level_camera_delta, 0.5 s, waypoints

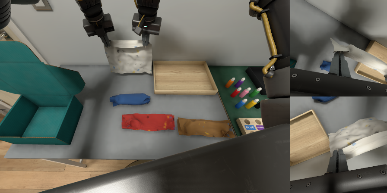R 1 326 543, -6 96 26, -99 -10 14, 2. L -183 331 543, 5 97 22, 97 -11 24, 2. Base. Head -14 55. Camera 594, 0 82 57, 100 0 0

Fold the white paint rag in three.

R499510521506500499501 L500514521511500501501 B500500500
